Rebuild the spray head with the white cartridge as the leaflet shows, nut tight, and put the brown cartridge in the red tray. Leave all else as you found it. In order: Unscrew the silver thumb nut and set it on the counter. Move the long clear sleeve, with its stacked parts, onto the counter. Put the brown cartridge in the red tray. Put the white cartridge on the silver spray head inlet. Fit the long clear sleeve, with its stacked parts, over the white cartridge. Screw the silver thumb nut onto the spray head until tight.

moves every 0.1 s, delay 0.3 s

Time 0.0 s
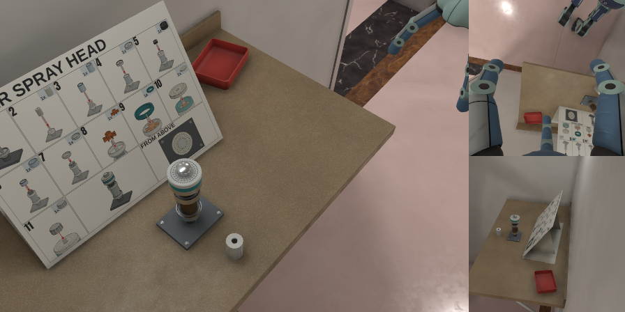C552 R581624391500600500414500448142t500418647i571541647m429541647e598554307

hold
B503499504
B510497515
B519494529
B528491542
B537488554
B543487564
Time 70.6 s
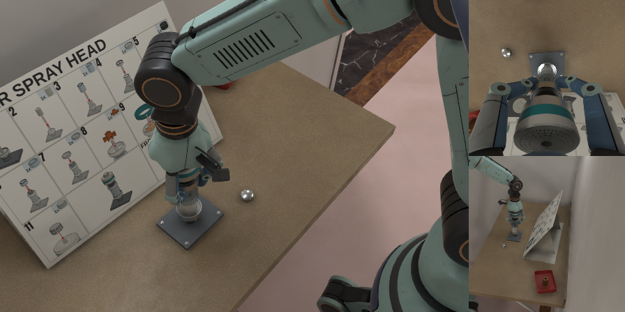C552 R480668366500600502403501475033t500476646i522512646m479512646e553559350

R500509500
R500504500
hold
hold
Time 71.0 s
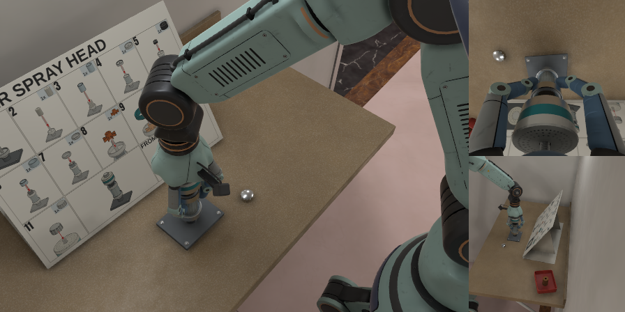C552 R480676366500600502403501475033t500476646i522512646m479512646e548561351

Rt500510497i488493495m513493495
Rt500501500i499500500m501500500
Rt500498500i502501500m498501500
R500501500t500496500i503502500m497502500
Rt500490500i509505500m491505500
Rt500489500i509505500m490506499
Rt500493500i506503500m494504499
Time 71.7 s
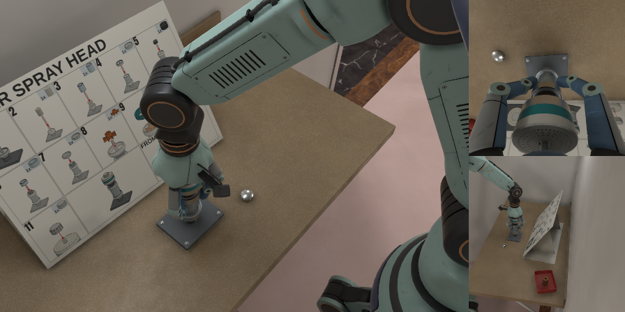C552 R480676366500600502403500475038t500474646i523514646m476513647e548562351

Rt500498500m498501500
R500494500t500496500i504502500m496502500
R500485500
R500472500
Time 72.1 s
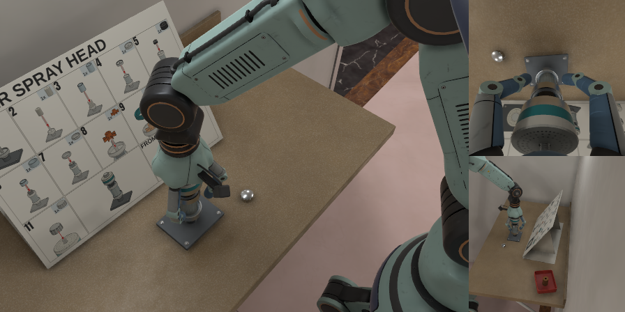C552 R480676366500600502403500475057t500463647i531518646m468519646e548562351

R500459500
R500450500t500499500
R501447501
R506456503
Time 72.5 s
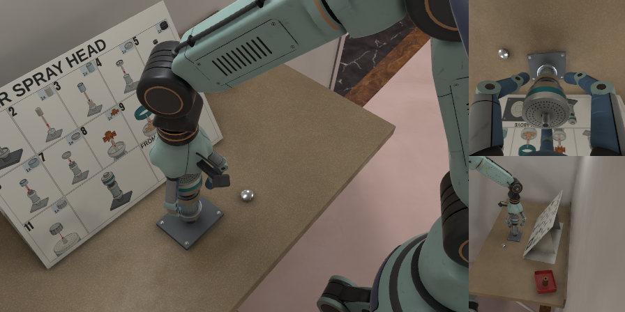C552 R480667366500600502403500475065t500460647i535520646m465520646e551560351

R515469508
R526487514
R536506519499500500500
R538521519t500512500i490494500m510494500
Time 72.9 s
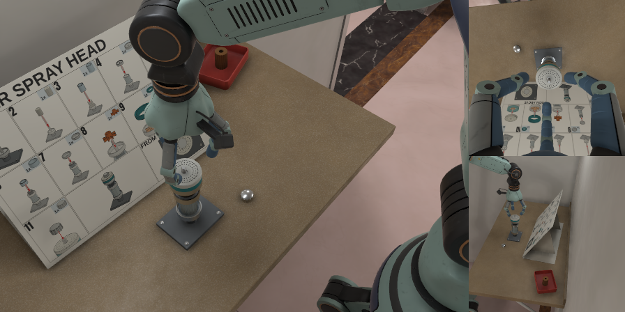C552 R482647366500600502403500475066t500459647i535520646m464520646e561556348

R535533518
R527542514t500511500i491495500m510495500
R520548510t500504499i495497499m505497499
R513550507500500499500t500502500i498499500m502499500
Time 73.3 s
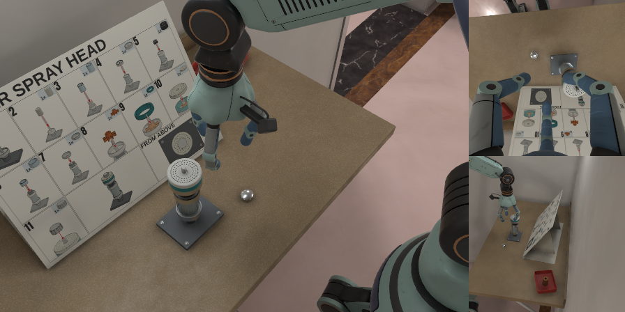C552 R497651374499600500403499475055t500465647i531518647m469518647e571554346

R508549504t500504499i495497499m504497499
R504543502t500499500i500501500m499500500
R502532501t500499501i501501501m500500501
R501518500t500498501i502501501m499501501
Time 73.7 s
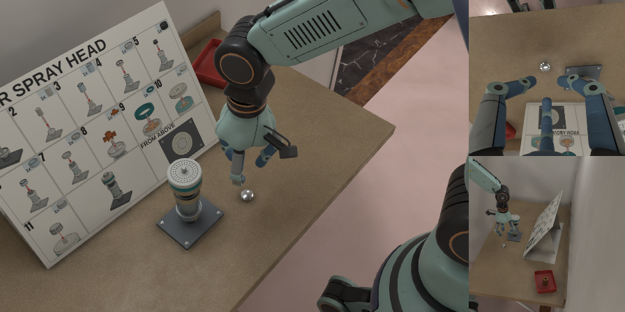C552 R505672378500600500403500475040t500472646i524514646m475514646e567555349

hold
hold
hold
R500500500
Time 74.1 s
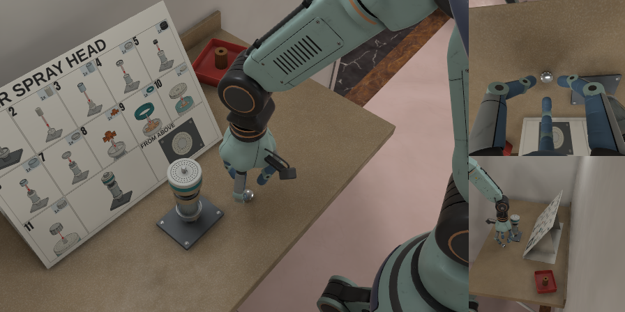C552 R506685378500600500403500475040t500472647i524514647m475514647e559558353

R501503500t500503499i497498499m503498499
R502509499t500507498i492495497m508495497
R501514499t500503499i497498499m503498499
R500517499t500506498i493496497m507496497
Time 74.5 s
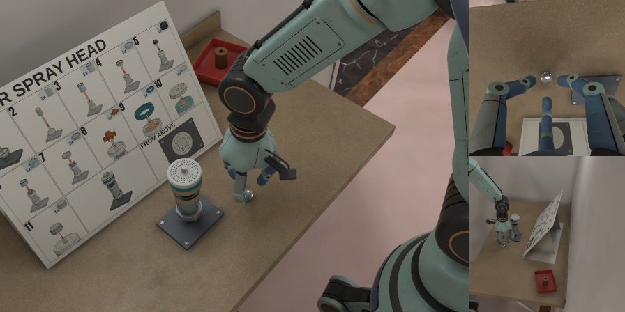C552 R506685378500600500403500475040t500472647i524514647m476514647e558558353

R500516499t500502501i499500502m501500502
R500511500i499500502m501500502
R500506500t500501502i499500502m501500502
R500502500t500504500i497498500m503498500
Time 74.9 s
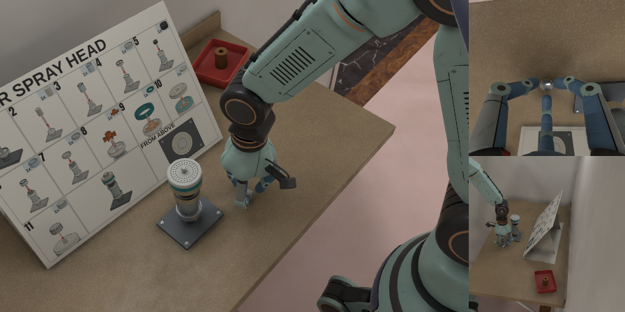C552 R506691378500600500403500475026t500478645i518510644m482510644e555559355

Rt500505500i496497500m504497500
Rt500505500i496497500m504497500
Rt500502499i498499499m502498499
Rt500506497i492496496m508495496
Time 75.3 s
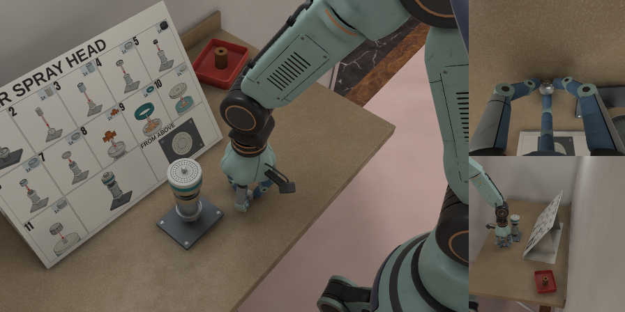C552 R506693378500600500403500475023t500481647i517510647m483510647e552561356

Rt500511494i487492492m514492492
Rt500512494i485491491m515491491
Ri486492492
R500497500499497500500
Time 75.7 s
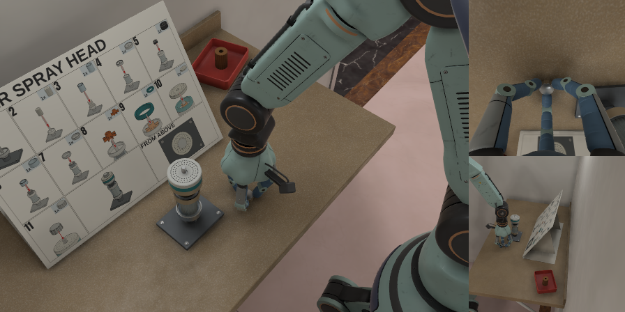C552 R506693378500600500403500475020t500482647i515509646m484509647e552560356

R500492500499492500500m514492492
R500485500500483500500
R500477500500473500500
R500470500500466500500
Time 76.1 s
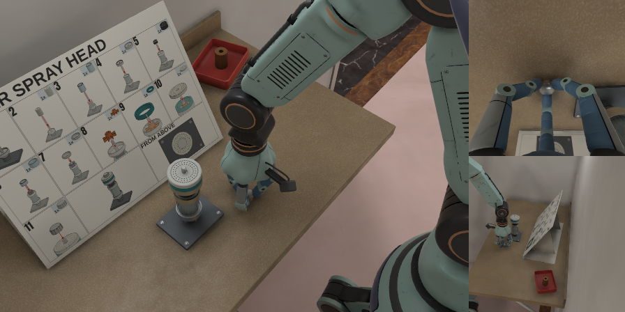C552 R506692378500600500404500472019t500482646i515509646m485509646e553560356

R499467500500463500500
R498465499500462500500
R496464498500461500500
R495464497500461499500
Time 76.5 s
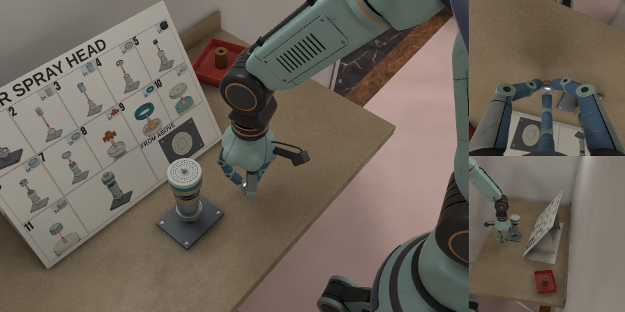C552 R506681378499600500424499435019t500482646i515509646m485509646e560557352

R493465497501462499500
R490465496500462500500
R488466494500462500500
R484470492500462500500
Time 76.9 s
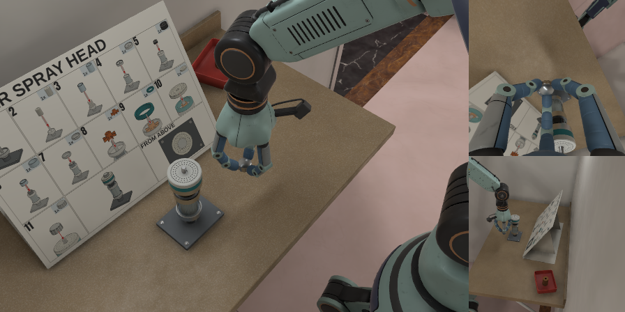C552 R505667377500600500467500406019t500482646i515509646m485509646e569554348

R478474490500462499500
R473482488500461499500
R470492486500462500500
R470499485499462500500
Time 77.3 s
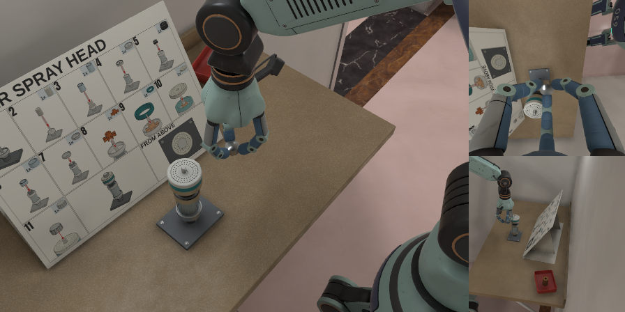C552 R498651374499600500532500405019t500483646i515509646m485509646e573553346

R473505486499463500500
R479507490500469501500
R486506493500480501500
R492504496500489501500
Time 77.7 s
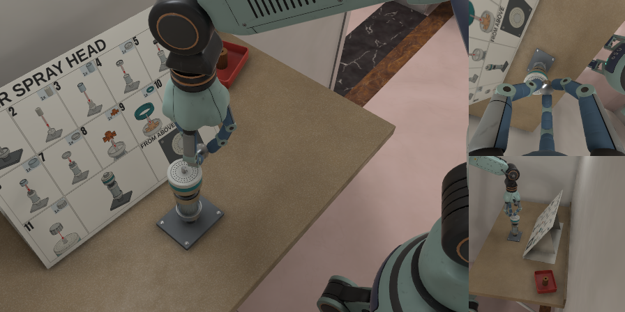C552 R486648368501600500579500438019t500483646i515509646m485509646e566555348

R497503499500495500500
R500501500
hold
hold
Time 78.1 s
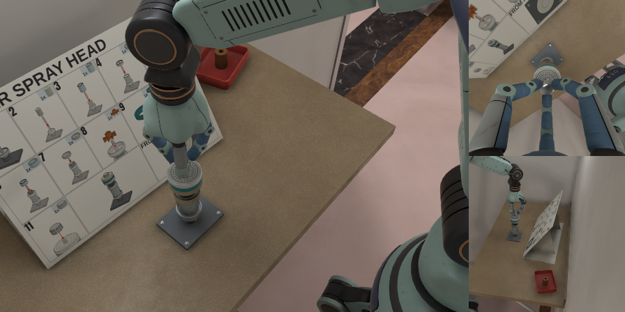C552 R480650366500600500592500462019t500483646i515509646m485509646e560557349

R501503500
R501505499
R500506499
R500505500
R500505500
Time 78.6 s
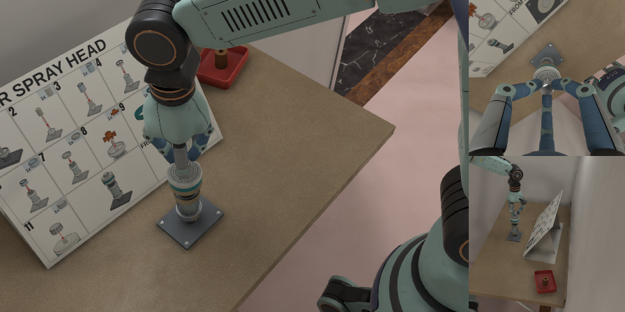C552 R480651366500600500593500462019t500483646i515509646m485509646e559557349

R500504500499502500500
R500503500499511500500
R500503500500523500500
R500502500500539500500t500509496i489493494m511493494
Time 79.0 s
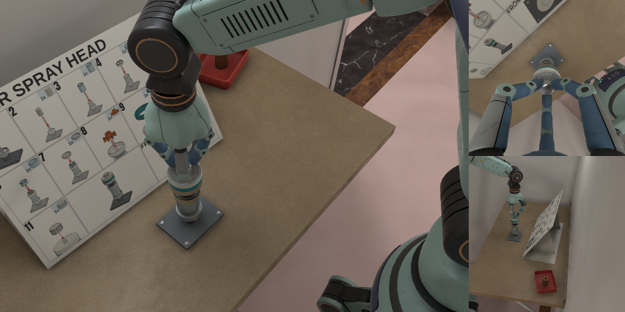C552 R480653365500600500593500462019t500483646i515509646m485509646e559557349

R500500499500552500500t500511495i487493493m512492493
R500500499500556500500i486493493m513491493
R500500500500557500500
R500500500500557500500
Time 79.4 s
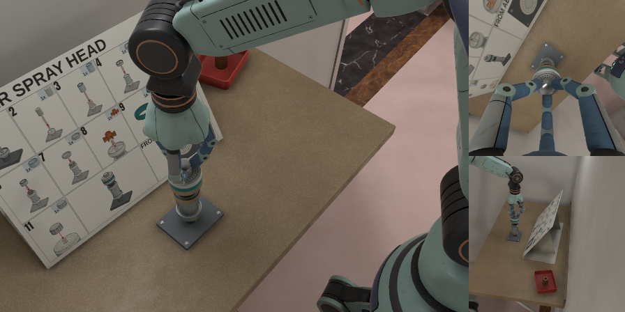C552 R480654366500600500574500432019t500482646i515508646m486509646e558557349

R500500500500559500500
R500500500500557500500
R500500500500558500500
R500500499499558500500
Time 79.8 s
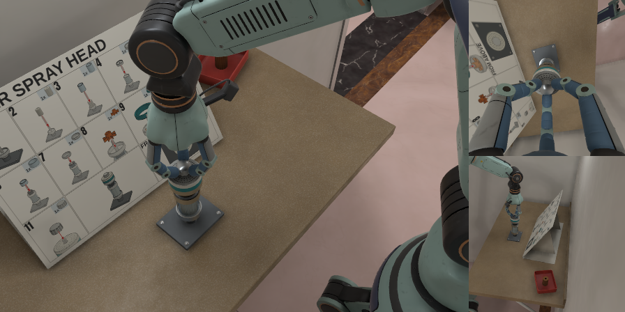C552 R480654366500600500496500400019t500482646i515508646m485509646e558557349

R500500499499557500500
R500500500500558500500
R500500500500558500500
R500500500500557500500
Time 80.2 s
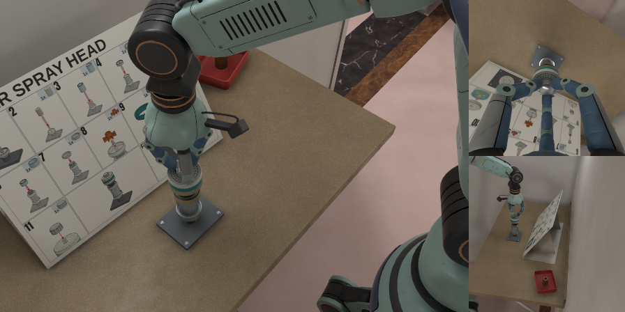C552 R480654365500600500422500438019t500482646i515508646m485509646e558557349

R500500500500557500500
R500500499500557500500
R500500499500557500500
R500500499500557501500
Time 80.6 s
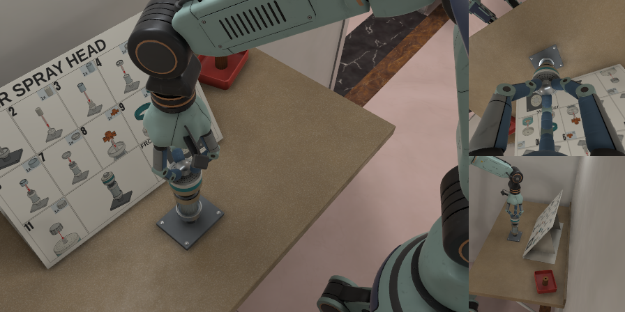C552 R480654366500600500400500510019t500482646i515508646m485509646e558557349

R500500499500558501500
R500500499499558500500
R500500499499558500500m513490492
R500500499500557500500
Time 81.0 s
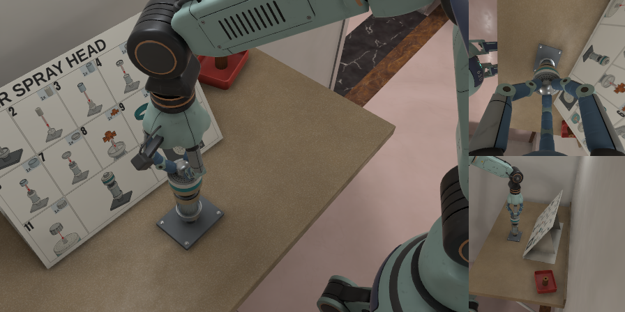C552 R480654366500600500452500588019t500482646i515508646m485509646e558557349

R500500499500558500500
R500500499500558500500
R500500499500558500500
R500500499500559500500
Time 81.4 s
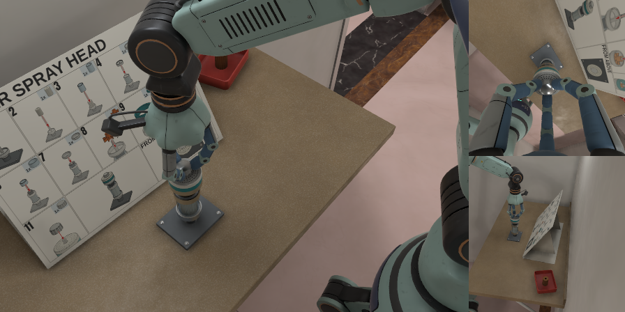C552 R480654366500600499537501593019t500483646i515509646m485509646e558557349

R500500499500554500500t500508497i489494495m510492495
R500500499500537500500t500503499i496498499m503497499
R500500499500517500500t500499500i501501500m499501500
Rt500497500i502502500m497502500
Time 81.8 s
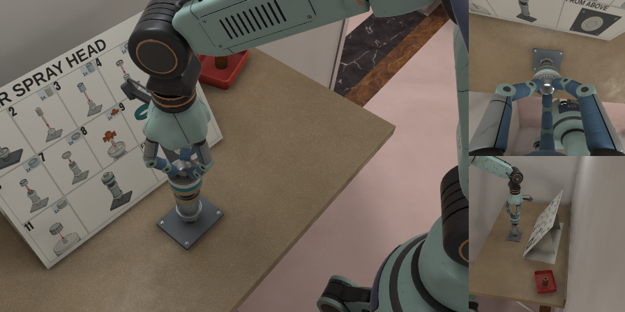C552 R480654366500600499595500531019t500483646i515508646m485509646e558557349

Ri502502500m497501500
hold
hold
R500500500501475500500
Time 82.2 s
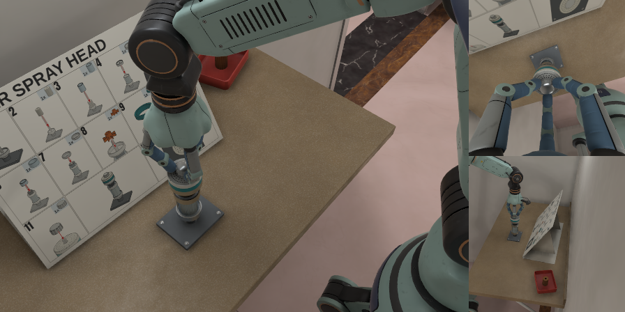C552 R480654365500600499600500496023t500480646i518509647m484510646e558557349

R500500500501451500500t500499500m499501500
R500500500500443500500i501501500m498501500
R500500500500440500500t500499500
R500500500500440500500t500499500
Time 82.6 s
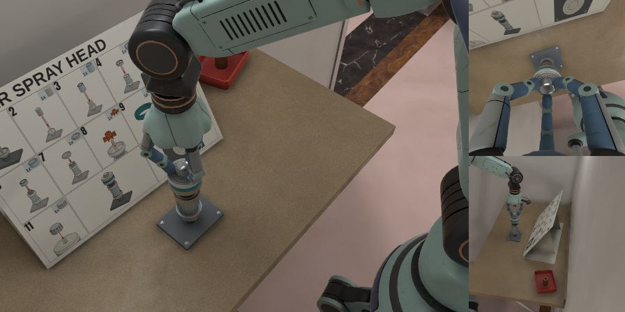C552 R480654365500600500599500512026t500479646i519510647m482511646e558557349

R500500500500440500500
R500500500500442500500t500499500
R500500500500441500500
R500500500500441500500
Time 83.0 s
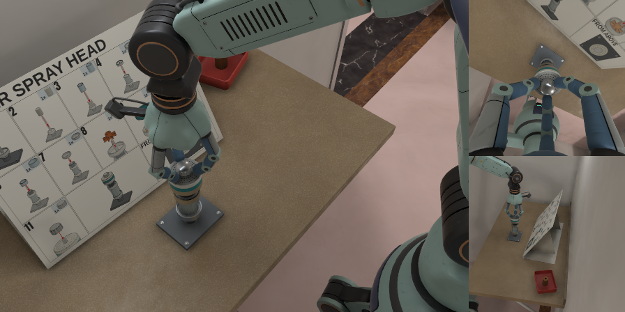C552 R480654365500600500554500584029t500478646i520511647m481512646e558557349

R500500500500441499500
R500500501500442499500
R499500500500441500500
R500500500500442500500
